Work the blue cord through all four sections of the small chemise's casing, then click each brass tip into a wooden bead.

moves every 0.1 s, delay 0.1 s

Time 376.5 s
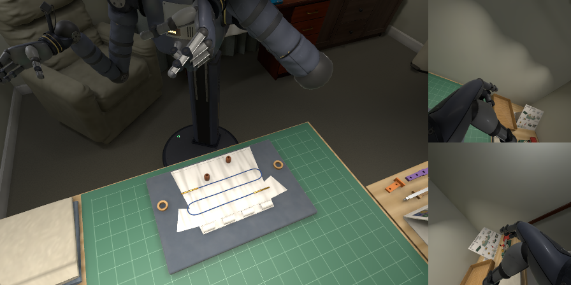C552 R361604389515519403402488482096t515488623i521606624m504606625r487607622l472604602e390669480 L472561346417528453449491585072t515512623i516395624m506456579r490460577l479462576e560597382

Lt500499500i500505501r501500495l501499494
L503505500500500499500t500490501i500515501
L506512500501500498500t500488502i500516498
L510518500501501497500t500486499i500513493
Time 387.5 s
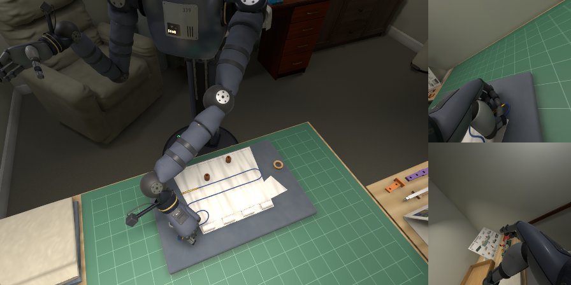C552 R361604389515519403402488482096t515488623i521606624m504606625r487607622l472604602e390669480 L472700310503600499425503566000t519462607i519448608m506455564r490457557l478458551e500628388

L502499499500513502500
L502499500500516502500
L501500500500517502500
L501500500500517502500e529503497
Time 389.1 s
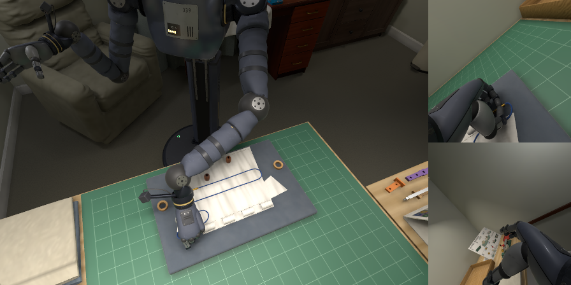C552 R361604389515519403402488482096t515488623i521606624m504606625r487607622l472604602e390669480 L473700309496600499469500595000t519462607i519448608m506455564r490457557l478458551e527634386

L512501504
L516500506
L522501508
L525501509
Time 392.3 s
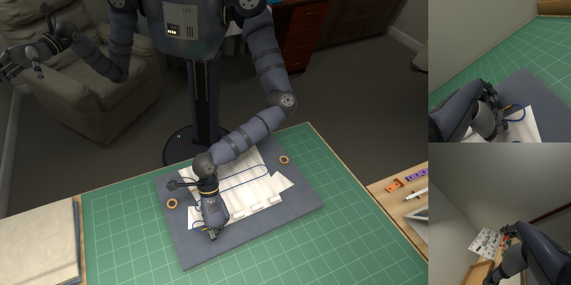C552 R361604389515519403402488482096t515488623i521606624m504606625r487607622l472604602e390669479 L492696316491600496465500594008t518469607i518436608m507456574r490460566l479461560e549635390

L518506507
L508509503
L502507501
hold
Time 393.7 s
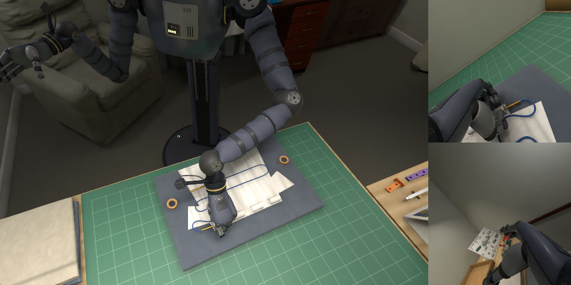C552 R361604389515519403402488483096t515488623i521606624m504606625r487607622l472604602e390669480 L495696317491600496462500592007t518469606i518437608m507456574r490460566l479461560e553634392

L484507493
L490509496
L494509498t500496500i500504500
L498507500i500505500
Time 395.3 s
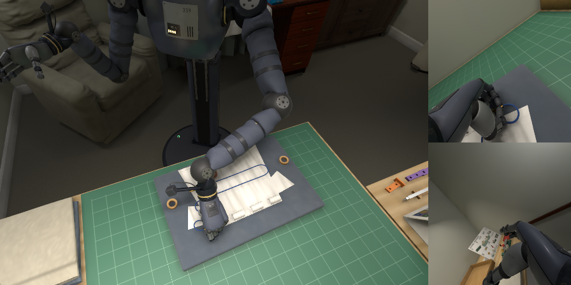C552 R361604389515519403402488482096t515488623i521606624m504606625r487607622l472604602e390669480 L490701315491600496462500592000t518463606i520447608m507456571r490460563l479461557e546636391

Lt501494498i501506497m500500497r500500497l500500498
Lt501493497i502507496m500500497r500500497l500500498
L503500501t501492496i502508495m500500497l500500498
L506500502
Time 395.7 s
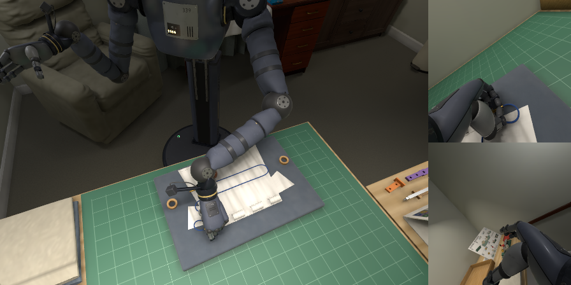C552 R361604389515519403402488482096t515488623i521606624m504606625r487607622l472604602e390669480 L490700315491600496462500592000t518463606i520448608m507456567r490460560l479460554e546636391

L508500503t500492496i499508495m500500497r500499498l500499498
L509500503t500494497m500500498l500499499
L506500502t500498499i497503498m500500501r499500500l500500501
Lt500501500i499499500r500501501l500501501
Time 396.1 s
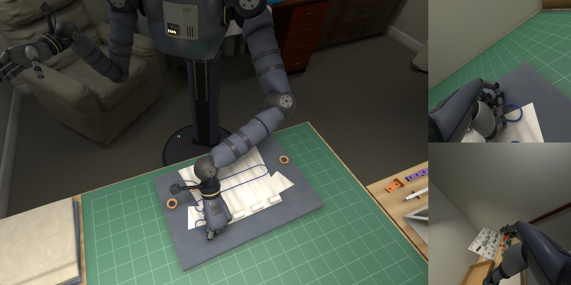C552 R361604389515519403402488482096t515488623i521606624m504606625r487607622l472604602e390669480 L493700316491600496462500592000t518463606i524449608m507456564r491459558l479459552e549636392

Lt500502500i500497500
Lt501503500i502496500
Lt500505500i501495500
Lt500503500i499492500m500501504r500500502l500500503
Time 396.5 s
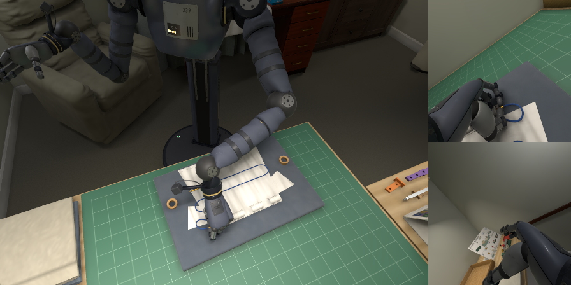C552 R361604389515519403402488482096t515488623i521606624m504606625r487607622l472604602e390669480 L493700316491600496462500592000t518465606i524446608m507456566r491460559l478460553e549636392

Lt499500500i496494500m500500505
Li496496500m500500506r499499505
L499499500i496499500m500500504r500500504l500500502
L497498499m499500503r500500504e499497497
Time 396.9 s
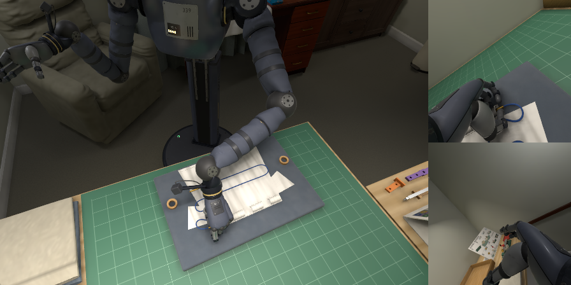C552 R361604389515519403402488482096t515488623i521606624m504606625r487607622l472604602e390669480 L493700316491600496462500592004t518467606i521439608m507456571r490460561l478460556e549636392

L493499497r500500502l500500502e494497496
L490501496t500496500i499505500m500500501r500500502l501501503
L492502497i500505500m500500501
L495502498t500496500i500506500
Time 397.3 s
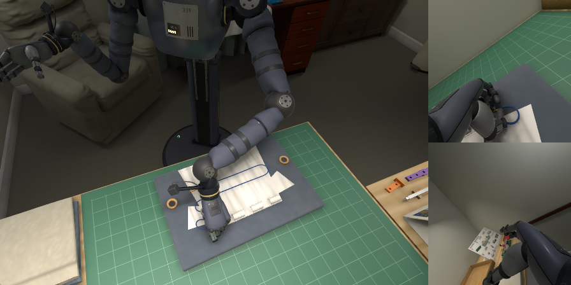C552 R361604389515519403402488483096t515488623i521606624m504606625r487607622l472604602e390669480 L491700315491600496462500592003t517466606i519440608m506456574r490460565l478461558e547636391

Li501506499
L500501500i501505500
Lt500499500i501505499
L501501501t500498500i500504499
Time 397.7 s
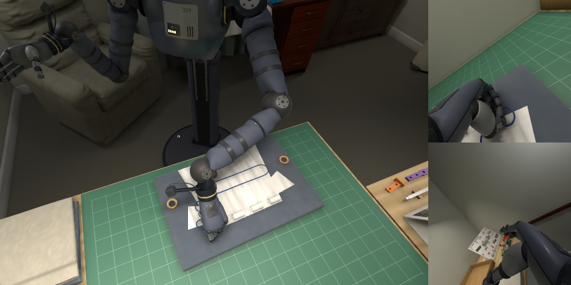C552 R361604389515519403402488482096t515488623i521606624m504606625r487607622l472604602e390669480 L489701314491600496462500592000t517462606i519447608m506457574r490460566l479461560e545636390

L506500503t500496500i500504499
L511499505
L511499504t500500499i500502499
L507500503t500499498
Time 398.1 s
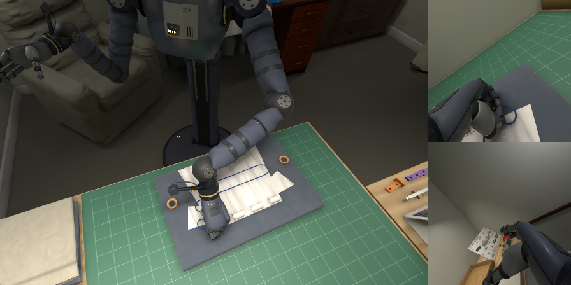C552 R361605389515519403402488482096t515488623i521606624m504606625r487607622l472604602e390669480 L492700315491600496462500592000t517461607i519448609m506456574r490460566l479461560e548636391

L503500501t500501499i500499499
L500498500t500504501i499493500
L499496500t500507501i499489500
L500494500t500507501i499490500
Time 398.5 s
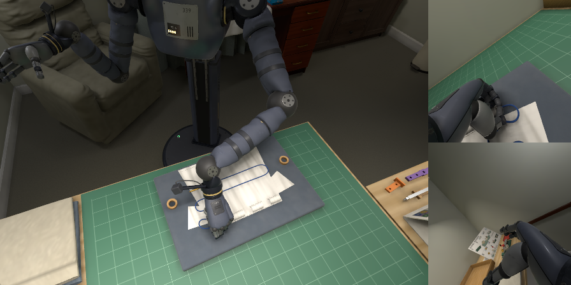C552 R361605389515519403402488482096t515488623i521606624m504606625r487607622l472604602e390669480 L494700316491600496462500592000t517462607i519447608m506456574r490460566l479461560e550636392

L501492501t500504500
L505490502t500501499
L513492506
L522495509t500500499
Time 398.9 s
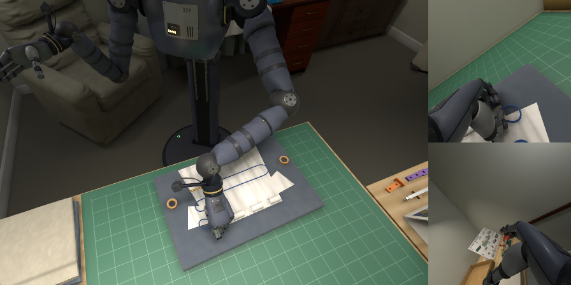C552 R361604389515519403402488482096t515488623i521606624m504606625r487607622l472604602e390669480 L494697316491600496462500592007t517469607i518437608m506456574r490460566l479461560e552635392

L527500511
L526503511e525494510
L517507508
L508508504
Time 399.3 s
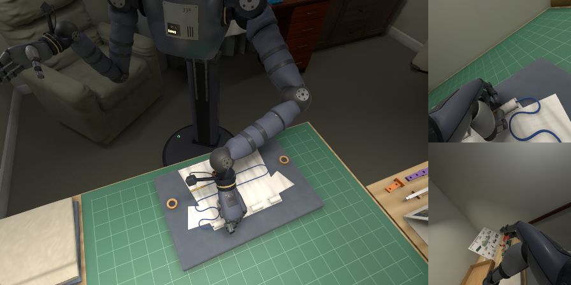C552 R361604389515519403402488482096t515488623i521606624m504606625r487607622l472604602e390669480 L505696321491600496462500592007t517469606i518437608m506456574r490460566l479461560e562633395

L502506501
L501502500
hold
hold
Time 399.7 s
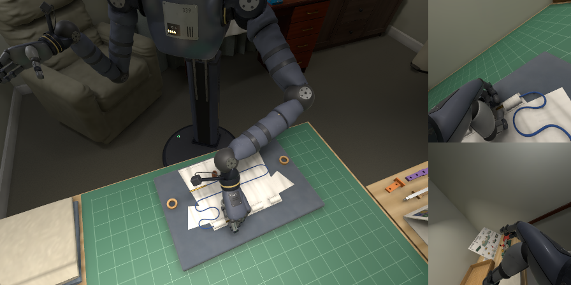C552 R361605389515519403402488482096t515488623i521606624m504606625r487607622l472604602e390669480 L507699321491600496462500592007t517469606i518437608m506456574r490460566l479461560e564633396

L501500498500499501500
L501501496
L500503497
L499504499t500496500i500504500
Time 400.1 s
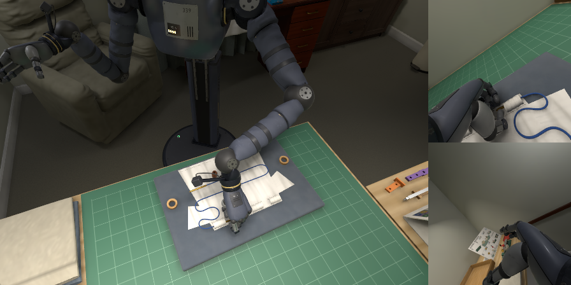C552 R361604389515519403402488482096t515488623i521606624m504606625r487607622l472604602e390669480 L507699321490599496461500592007t517469606i518437608m506456574r490460566l479461560e563633396

L499503500t500495500i500505500
L500502500i500505500
L500501500i501505500
L499501500i501505500
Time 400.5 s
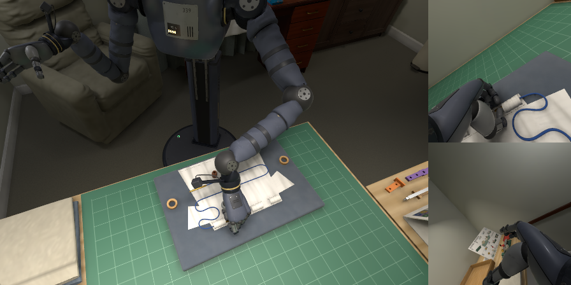C552 R361604389515519403402488482096t515488623i521606624m504606625r487607622l472604602e390669480 L507700320490599496461500592001t517464606i518441608m506456574r490460566l479461560e563634396

L499501500t500499500i501505500
L500501500t500504500i500505499
Lt500501499i500501498m500500499l500499499
Lt500499499i500502498m500500497r500499498l500499498
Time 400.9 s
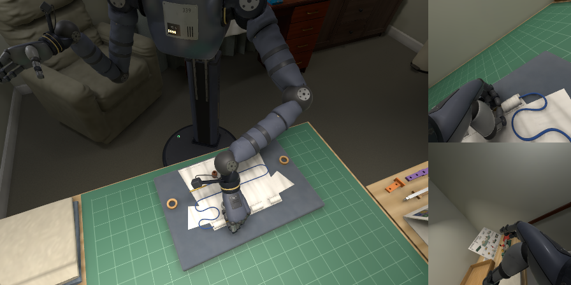C552 R361604389515519403402488482096t515488623i521606624m504606625r487607622l472604602e390669480 L507701320490599496461500592000t517464606i519447608m506456574r490460566l479461560e562634396

L500499502t501495498i501503498r500500497l500500497
L501499504m500500497l500500497
L505499505t501495498i501504498m500500497r500500497
L508499505t500496499
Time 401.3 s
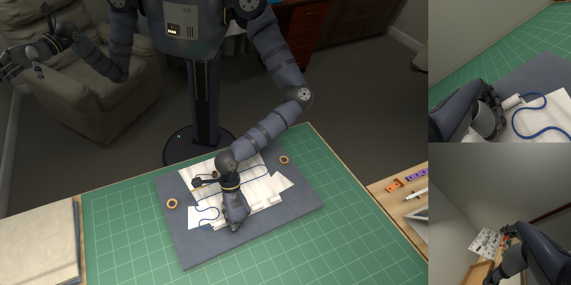C552 R361604389515519403402488482096t515488623i521606624m504606625r487607622l472604602e390669480 L507701321490599496461500592000t518464605i519447607m506456571r490460563l479461557e563634397

L507499503t500499499i500501499m500500501r500499500l500500501
Lt500501500i500499500r500500502
L500499500t500503500i500498500
L498498500t500504500i500496500
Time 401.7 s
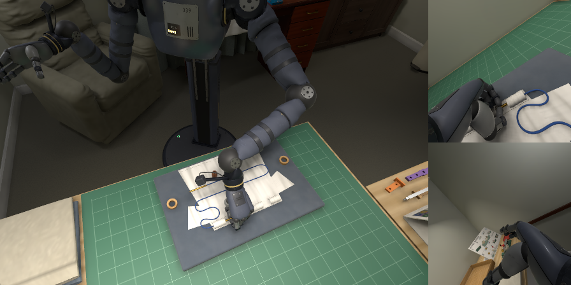C552 R361604389515519403402488482096t515488623i521606624m504606625r487607622l472604602e390669480 L510700322490599496461500592000t518464605i519447607m506456570r490459562l478461556e565634398

L495498498i499493500m500500501r500500501l500500501
L492500497t500496501i500504501m500500503r500500502l501500503
L493501497t500496501i500504501
L496502498
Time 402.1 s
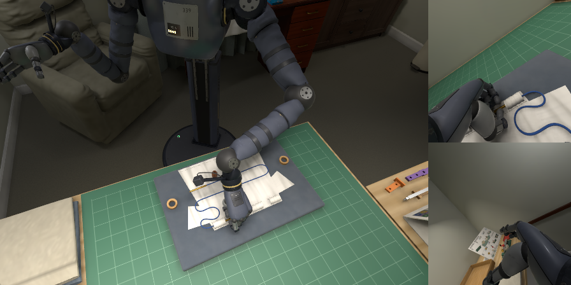C552 R361604389515519403402488483096t515488623i521606624m504606625r487607622l472604602e390669480 L508700322490599496461500592002t518467606i519442608m506456572r490460564l478461558e564634397

L499502499t500497500i500503499
Lt500502500i500501500
Lt500499498i500503498m500500499l500500499
L501501501t501496497i501506496m500500497r500500497l500500497
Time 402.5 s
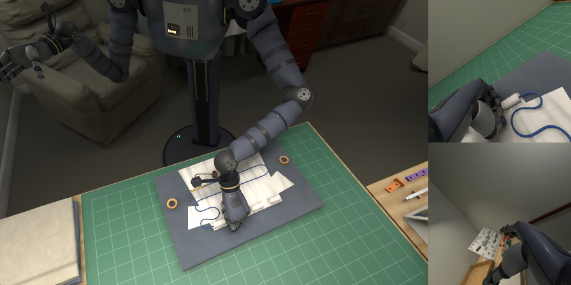C552 R361604389515519403402488482096t515488623i521606624m504606625r487607622l472604602e390669480 L507700321490599496461500592000t518463607i519447608m506456574r491460566l479461560e563634397

L505500503t501493496i501507495
L509499504t501496498i501504498r500500498
L508499503t500499499i500501499m500500501r500500501l500500501
L504499501t500501500i500499500m500500502r500500502
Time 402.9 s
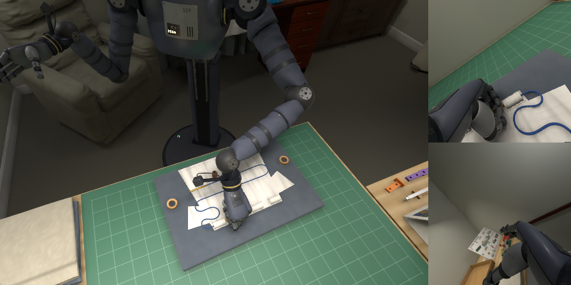C552 R361605389515519403402488482096t515488623i521606624m504606625r487607622l472604602e390669480 L509701322491599496461500592000t518464606i519448608m506456571r491460563l479461557e565634398

L500499500t500503500i500497500r500500502l500500502
L498498499t500504501i500496500
L495498498t500504501i499493500r500500501
L492500497t500496501i500504500m500500501
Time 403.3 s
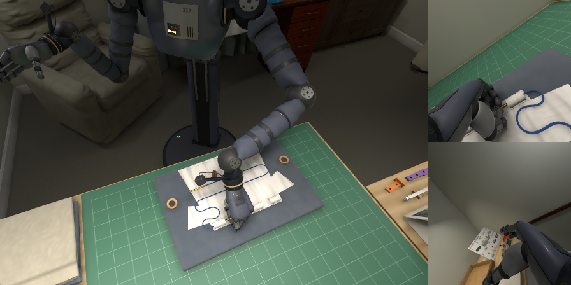C552 R361604389515519403402488482096t515488623i521606624m504606625r487607622l472604602e390669480 L509700322490599496461500592000t518466606i519446608m506456573r491460565l479461559e565634398

L493501497t500495500i500504500
L496502498
L498502499t500496500i500503500
Lt500500499i500502499
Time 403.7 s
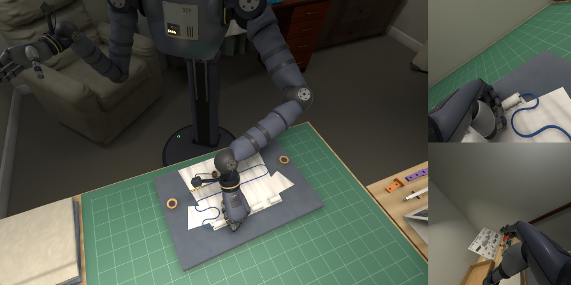C552 R361604389515519403402488483096t515488623i521606624m504606625r487607622l472604602e390669480 L507700321491599496461500592000t518464607i519447608m506457574r491460566l479461559e563634397

Lt501498498i501504498m500500498r499500499l500500499
L501501501t501495496i502507495m500500497r499500497l500500497
L506500503t501494496m500500497l501500497
L511499505t500493497i501508496m500500497r500500497
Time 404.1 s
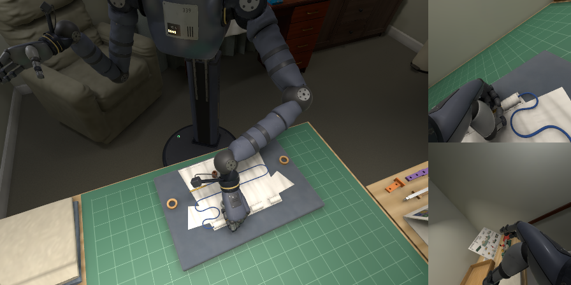C552 R361604389515519403402488482096t515488623i521606624m504606625r487607622l472604602e390669480 L507701321490599496461500592000t518464606i520448608m506456572r490460564l479461558e563635397

L509499504t500493497m500500497r500500497l501499498
Lm500500497l501500498
Lm500500497r500500497l500500498
Lm500500497r500499497l500500498
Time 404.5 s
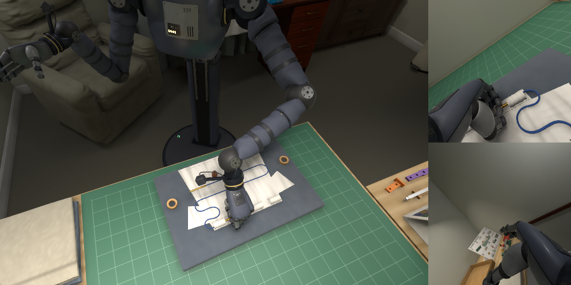C552 R361604389515519403402488482096t515488623i521606624m504606625r487607622l472604602e390669480 L510700323490599496461500592000t517464606i519448608m507456569r490460561l479460555e566634398

Lt501494497i501506496m500500498r500500498
Lt500498499i500502499m500500501r500500501l501500500
L500499500t500501500i500499500m500500502l501500501
Lt500502500i500498500
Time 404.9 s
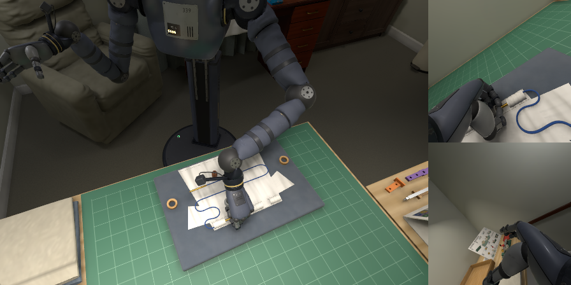C552 R361604389515519403402488482096t515488623i521606624m504606625r487607622l472604602e390669480 L510700323490599496461500592000t517464606i519448608m507456566r490460559l479460553e566634398

Lt500504501i500496500l500500501
Lt500505501i499495500m500500501r500500501
L500500500t500503500i499493500m500500502r500500502l500500502
Lt500500499l500501504
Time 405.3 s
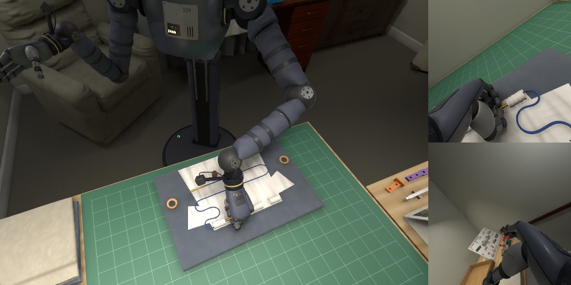C552 R361604389515519403402488482096t515488623i521606624m504606625r487607622l472604602e390669480 L510700323490599496461500592002t517467607i519444608m507456568r490460560l479460555e566634398

Lm500500502r500500502
Lm500500502r500500502
Li500500499m500500502r500500502l500500502
L499499500m500500502r500500502
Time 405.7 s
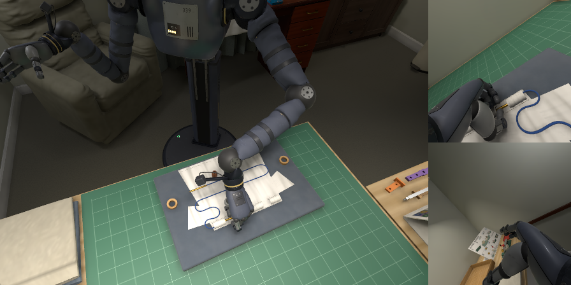C552 R361604389515519403402488482096t515488623i521606624m504606625r487607622l472604602e390669480 L510700323490599496461500592004t517467606i518439608m507456571r490460563l478461559e565634398

L498498499m500500502r500500502
L495499498m500500502
L492500497t500497500i500504500m499500502r500500501
L493501497t500496501
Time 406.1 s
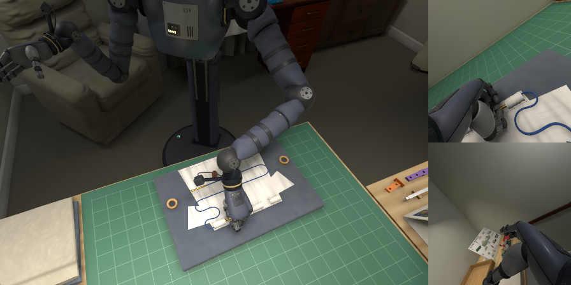C552 R361604389515519403402488482096t515488623i521606624m504606625r487607622l472604602e390669480 L508700322490599496461500592004t517467606i518439608m507457573r490460565l478461560e565634398

L496502498i501505500
Li501505500
L500501500t501498500i501505500
Lt500498500i500505500
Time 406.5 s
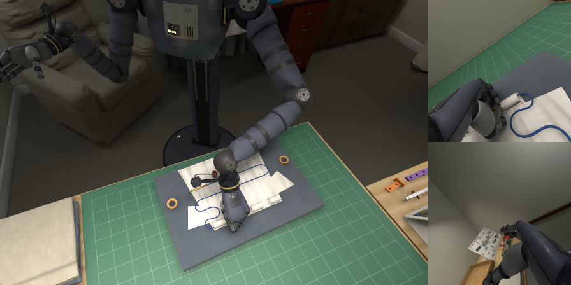C552 R361604389515519403402488482096t515488623i521606624m504606625r487607622l472604602e390669480 L506701321490599496461500592000t517463607i519445608m506457574r490460566l478461560e562635397

L501500501t501502499i500501499
L506500503t500499498i500503498m500500499r500500499l501500499e506496500
L510500504
L509499503t500498500i500501500l500500499
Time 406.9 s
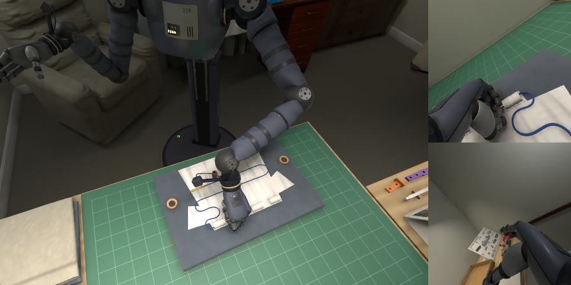C552 R361605389515519403402488482096t515488623i521606624m504606625r487607622l472604602e390669480 L508701322491599496461500592000t518464606i519447607m506457573r490460565l479461559e564634397

L504499502t500500501i500499501m500500501r500500501l499500501
L500498500t500502501i500497501r500500501
L498498499t500504501i500496500l500500501
L494499498t500505500i499494500
